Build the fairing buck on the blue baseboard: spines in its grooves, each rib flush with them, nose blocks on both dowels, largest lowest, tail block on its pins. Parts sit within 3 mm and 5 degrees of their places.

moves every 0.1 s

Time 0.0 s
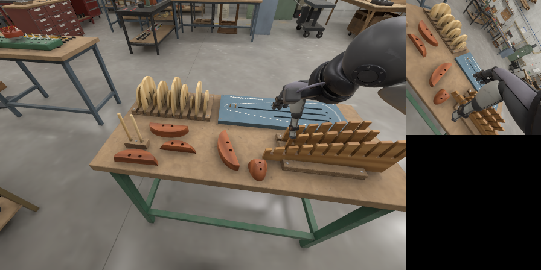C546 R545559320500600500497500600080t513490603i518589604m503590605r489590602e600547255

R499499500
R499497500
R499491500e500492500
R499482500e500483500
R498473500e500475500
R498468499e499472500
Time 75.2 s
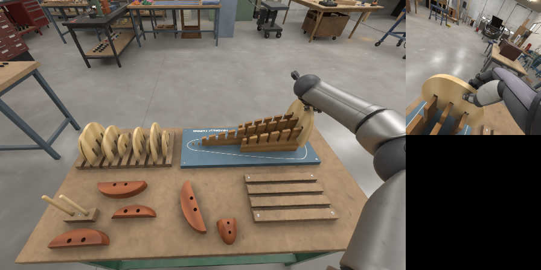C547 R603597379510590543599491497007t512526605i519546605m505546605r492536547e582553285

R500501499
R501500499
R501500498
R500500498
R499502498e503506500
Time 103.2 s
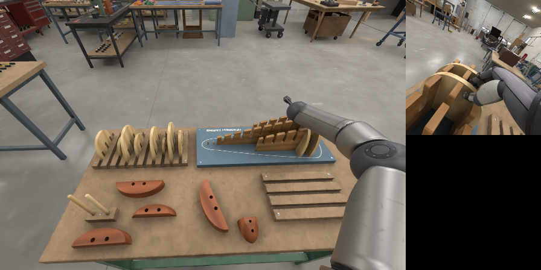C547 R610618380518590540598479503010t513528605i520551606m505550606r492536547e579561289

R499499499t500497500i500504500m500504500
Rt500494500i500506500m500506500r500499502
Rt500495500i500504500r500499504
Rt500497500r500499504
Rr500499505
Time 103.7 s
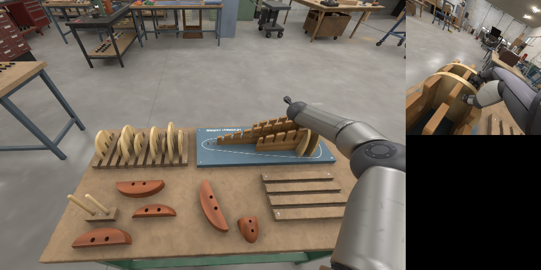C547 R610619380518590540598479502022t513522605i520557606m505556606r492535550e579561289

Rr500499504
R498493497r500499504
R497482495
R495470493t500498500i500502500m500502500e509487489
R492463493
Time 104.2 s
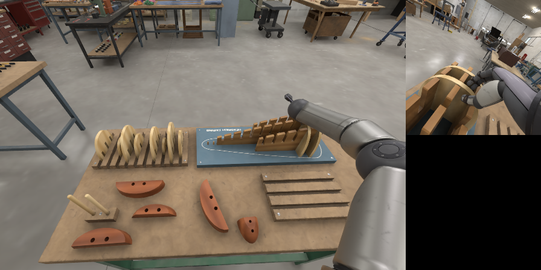C547 R609614379518590540598479502023t513522605i520557606m505557606r492534555e581558288

R481467494
R462478496499500500500
R444490497
R435497497498500500500
R433499497498500500500e479493513
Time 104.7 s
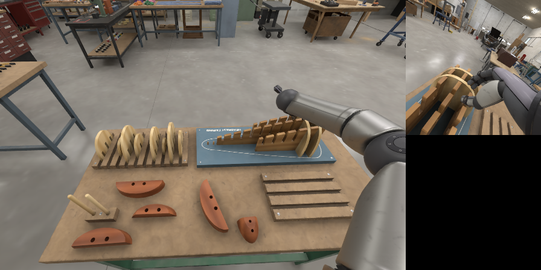C547 R593606377518590539598479503026t513520605i520559606m505558606r492534555e578552288

R433499496498500500500e476494514
R433499496498501501500e473497516
R432499496498501501500e469497516
R432499497498500501500e466498517
R432499497498500500500e464500516
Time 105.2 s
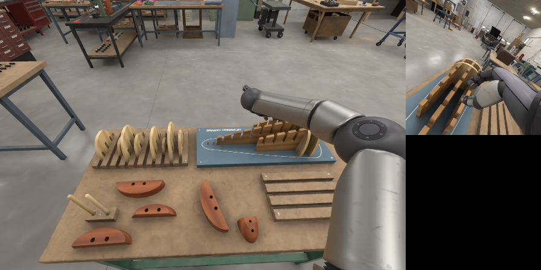C547 R565606376518592536598480503026t513520605i520559606m505558606r492534555e566550294

R433499496498500500500
R433499496497500500500
R433499496
R432499496498500500500
R432499496498500501500e453510509
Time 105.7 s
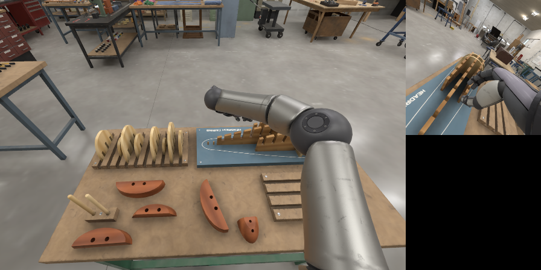C547 R536606375518593533598480503026t513520605i520559606m505558606r492534555e548551300

R433499496e450512507
R435501496498500501500e449516504
R438504496498500500500e445519501
R449511497e452524500
R465520497
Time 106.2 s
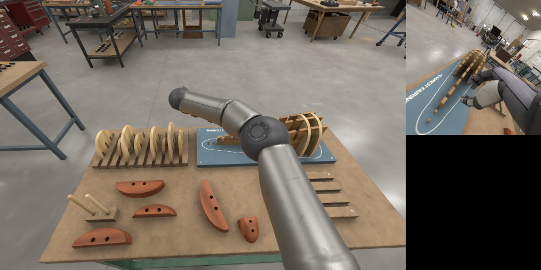C547 R509607374517594530598481504026t513520605i520559606m505558606r492534555e526558302

R482522498
hold
R499506499
hold
hold
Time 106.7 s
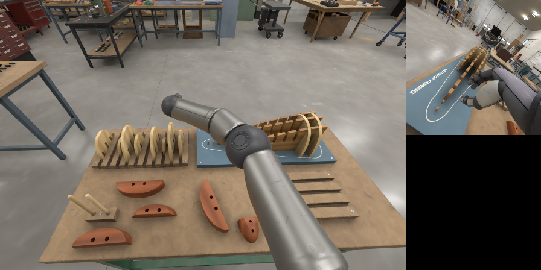C547 R505613373517594530598481504026t513520605i520559606m505558606r492534555e521563302

hold
hold
hold
R500499499
R501499499
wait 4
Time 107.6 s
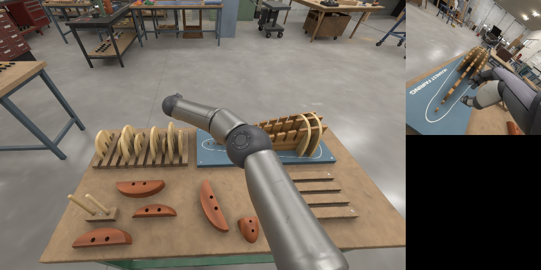C547 R505613373517594530598481504026t513520605i520559606m505558606r492534555e521563302

B500504500
B500515500
B501530500
B501544501
B502554501
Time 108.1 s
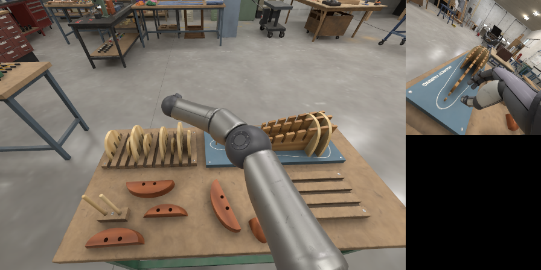C547 R504613373517594530598481504026t513520605i520559606m505558606r492534555e523563302

B502558501
B502556501
B501549501
B501538500
B500524500
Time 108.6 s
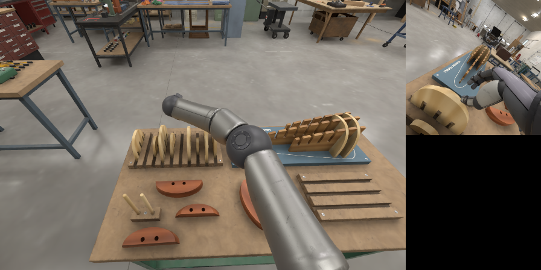C547 R506613373517594530598481504026t513520605i520559606m505558606r492534555e524563302

hold
hold
hold
hold
hold
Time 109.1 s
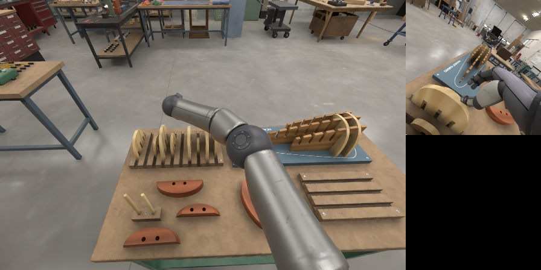C547 R505613373517594530598481504026t513520605i520559606m505558606r492534555e521563302

hold
R499499499
hold
hold
hold
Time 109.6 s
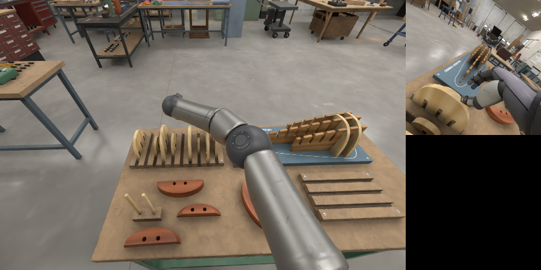C547 R505613373517594530598481504026t513520605i520559606m505558606r492534555e521563302

R496507499
R493516499
R493523499
R495525499
R498521499
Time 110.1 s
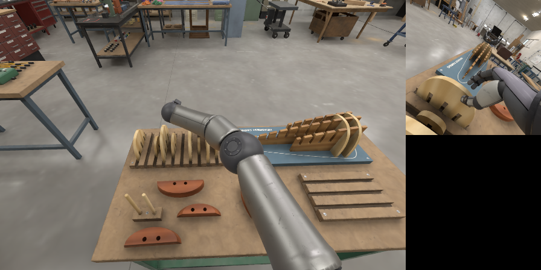C547 R503621373517594530598481504026t513520605i520559606m505558606r492534555e519567301

R499517499
R499510499
hold
hold
Rt500506500i500494500m500494500
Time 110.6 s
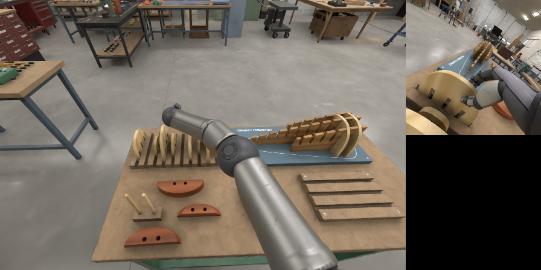C547 R503625374517594530598481504026t513520605i520558606m505558606r492534555e517570301

Rt500507500i500493500
Ri500493500m500494500
Rt500506499i500493499m500493499
Rt500505499i500493499m500493499
Rt500505500i500495500m500494500
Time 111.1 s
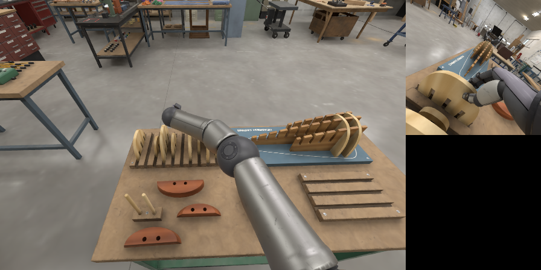C547 R503625374517594530598481504009t513527605i521549606m506549606r492534555e517570301

Rt500502499i499498499m500499499
Rt501510497i498496498m499497498r500500499
R500500499t501516494i498493497m499494496r500500497
Rt502518493i498492497m499493496
Ri499491497m500492496
Rr500500498
Rt501516494r500500498
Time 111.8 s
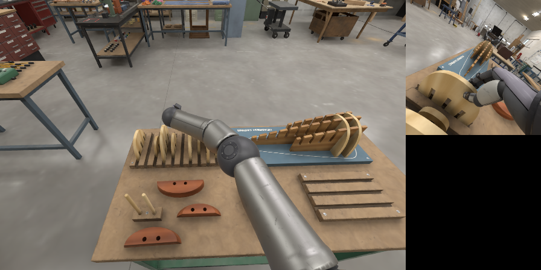C547 R503625374517594530598481504007t513529604i520549605m506548605r492534552e517570301

Rr500500498
hold
Rr500500498
hold
R500493499
R500483499r500501498
R500472499
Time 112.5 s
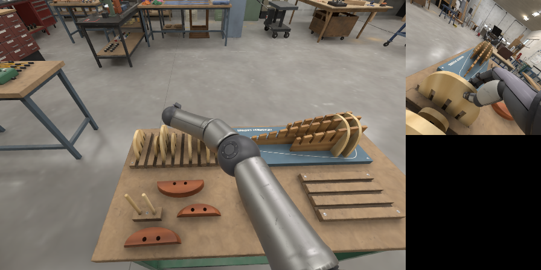C547 R503623373517594530598481504007t513529604i521549606m506548605r492534549e518569301

R500463498
R500454498
R501446499t502516494r500501499e504474497
R506444499e508474498
R516449499
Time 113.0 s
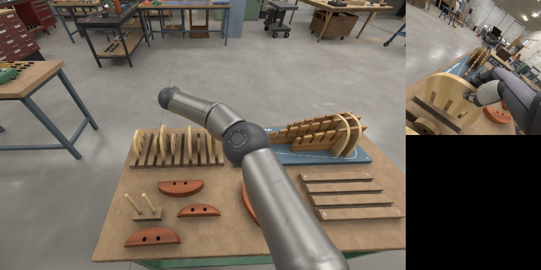C547 R504604374517594530598481504007t513529604i521548605m506548605r492535547e520559301

R531460500
R545472501
R556482501
R562488501e553483497
R565490501e553487494
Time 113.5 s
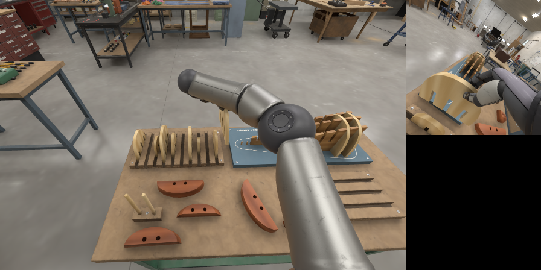C547 R522592374517594530598481504007t513529604i521548605m506548605r492536546e537548300

R565490501e550491493
R565489501
R564489501
R564490501
R563490501e537498487
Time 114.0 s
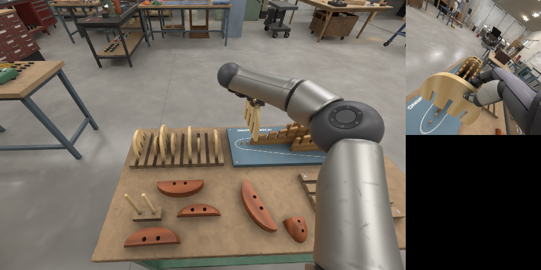C547 R551588376517594530598481504007t513529604i521548605m506548605r492536546e556544295

R564490501e535501487
R564489501e532502487
R564489501e528502487
R563490501e525503488
R563489501e522505490
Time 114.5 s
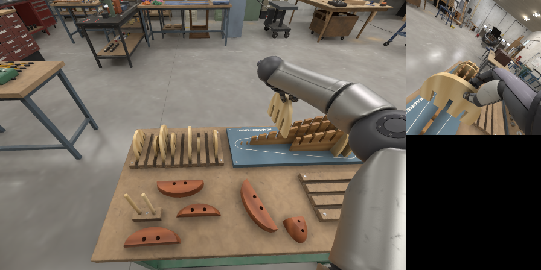C547 R578584377517594530598481504007t513529604i521548605m506548605r492536546e570545290

R564490501t503516494r500501500
R564490501
R564490501
R559490501
R552490501
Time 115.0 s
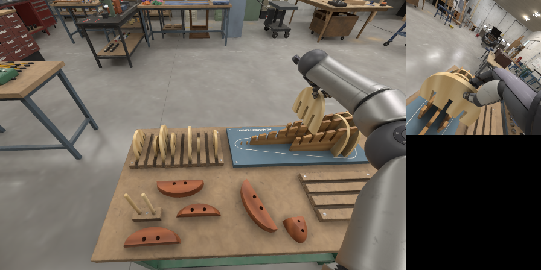C547 R606581378517594530598481504007t513529604i521548605m506548605r492537546e575547287

R537492500501501499500
R520495499
R507497499
hold
hold
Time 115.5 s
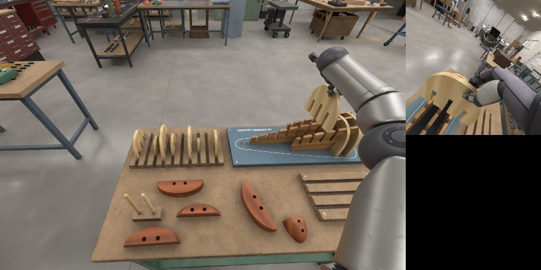C547 R617579379518594530598481503007t513529604i521548605m506548605r492537546e575549289

hold
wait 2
R498498498
R497498498
hold
hold
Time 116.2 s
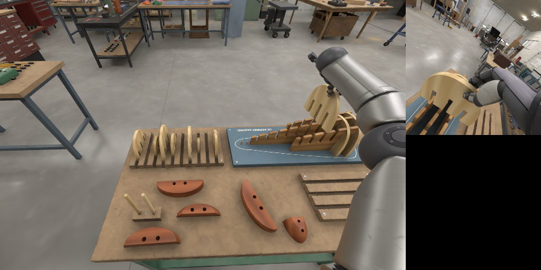C547 R616579379518594530598481503007t513529604i521548605m506548605r492537546e575549289

hold
B500499500
B500490500
B500475500
Ri498491496 B500460501
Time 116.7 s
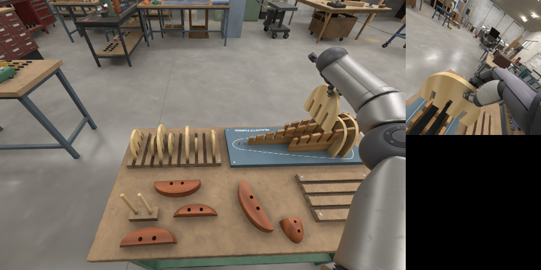C547 R617579379518594530598480503007t513529604i521548605m506548605r492537546e576549289

B500452501
B500453501
B500463501
B500480500
hold
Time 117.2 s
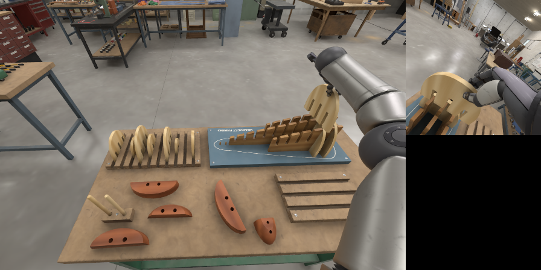C547 R615580379517594530598481503007t513528604i521548605m506548605r492537546e572549289

hold
hold
hold
hold
hold
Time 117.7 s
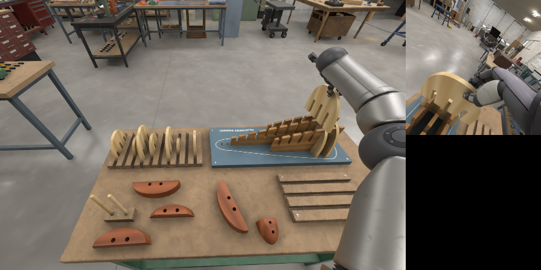C547 R616580379517594530598481503007t513528604i521548605m506548605r492537546e575549289

hold
R497497498
R498500498501500501500
R500503498502501502500
R499504499503501504500
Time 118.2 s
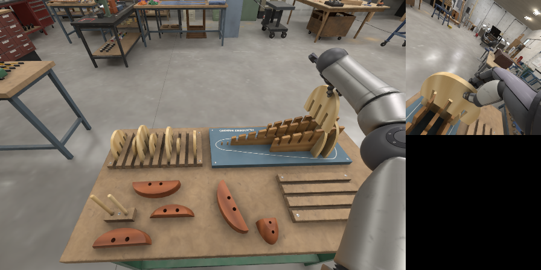C547 R616580378516594531598482502007t513528604i521548605m506548605r492537546e576549288

R498505499504501504500
R497505498504501504500
R498505498503501503500
R499504498502501503500
R498505499
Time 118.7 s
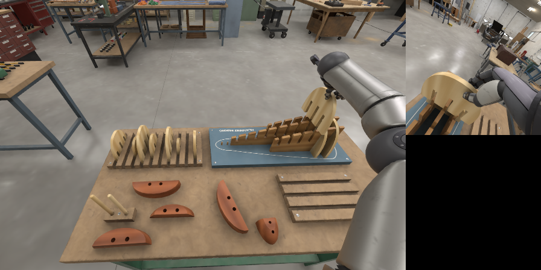C547 R616583379512593535599488500007t513528604i521548605m506548605r492537546e577550287

R498505499
R498505499
R499505498
R499505498
R499505498
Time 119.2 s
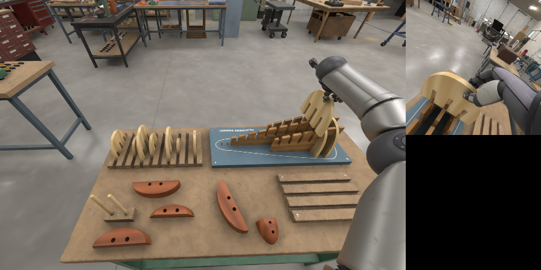C547 R616586379511593535599488500007t513528604i521548605m506548605r492537546e578551287

R499505499
R499505499
R499505498
R499505498
R499505498
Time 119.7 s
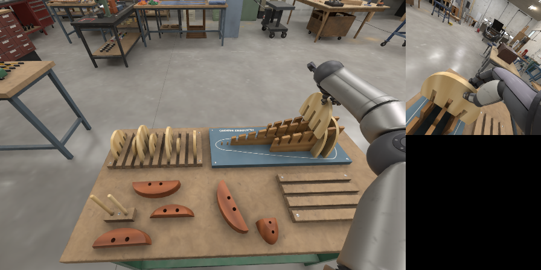C547 R616589378511593535599488500007t513528604i521548605m506548605r492537546e579552287

R499505499t504517494m499493498
R499506499
R498506499
R498505498
R499505498
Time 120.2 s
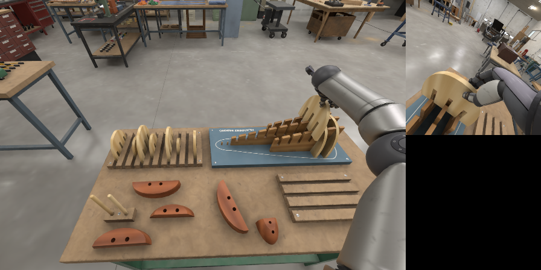C547 R616592378511593535599488500007t514528604i521548605m505548605r492537546e579552287

R499505498
R499505499
R498505499
R498505499
R499505499
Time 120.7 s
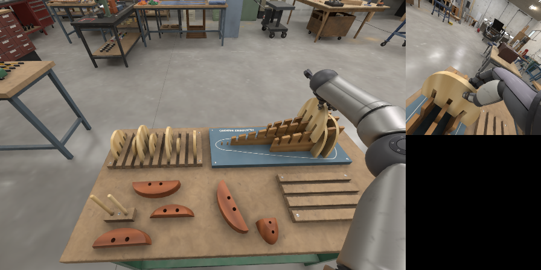C547 R616595379511593535599488500007t514528604i521548605m505548605r492537546e580553287

R499505499t502517494
R499505499
R499505498
R499505498
R499506498
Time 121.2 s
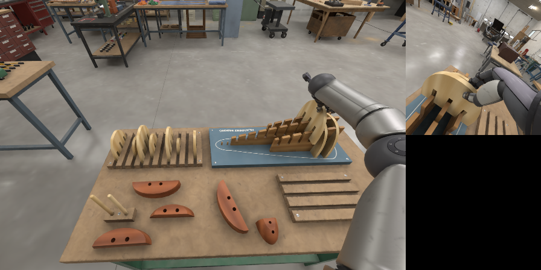C547 R616598378511593535599488500007t514528604i521548605m505548606r492537546e580554287

R498506499
R498505499
R499505499
R499503499
hold
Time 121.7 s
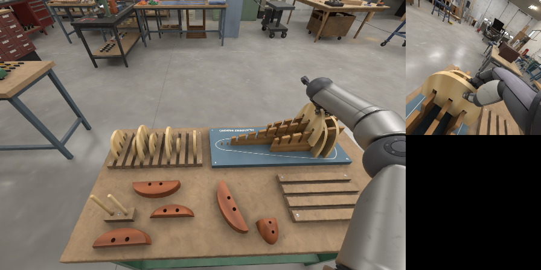C547 R616601379511593535599488500007t514528604i521548605m505548606r492537546e580555287

hold
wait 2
R499500499501498499500
R499501499500496499500
R499501498
R500501498
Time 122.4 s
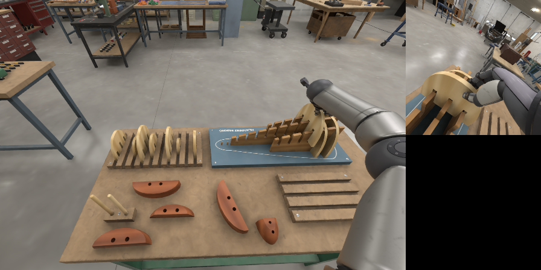C547 R616602379511593535599487503007t514528604i521548605m505548606r492537546e581555287

R499501498
R499501499t501517494m499493496
R500501499
R501501499
hold
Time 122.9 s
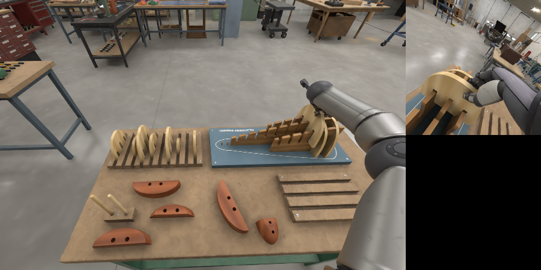C547 R616603379511593535599487503007t513528604i521548605m505548605r492537546e581556287

R500501498
R499502498
R499504498
R498505499e502506500
R498506499
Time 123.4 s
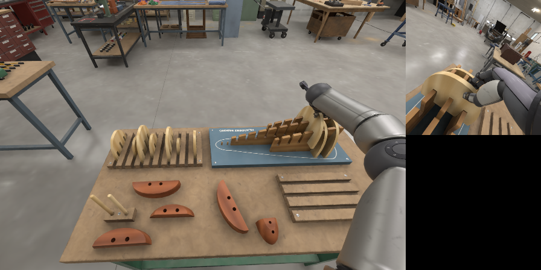C547 R616605379511593535599487503007t513528604i521548605m505548605r492537546e581557287

hold
hold
hold
hold
R499507498
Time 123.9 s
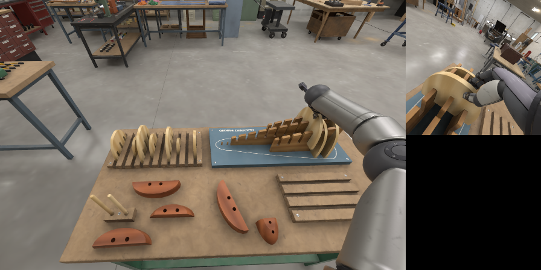C547 R616606379511593535599487503007t513528604i521548605m505548605r492537546e582558287

R499515498
R499523498
R499525499
R499524499501500498500
R498522499501500497500
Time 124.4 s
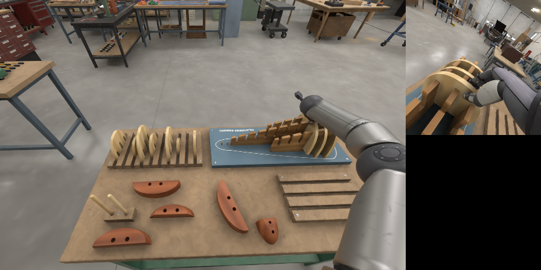C547 R616616378512593536599486503007t513528604i521548605m505548605r492537546e581561288

R498516499501499494500
R497512499500499493500
R498506499500500494500
hold
hold
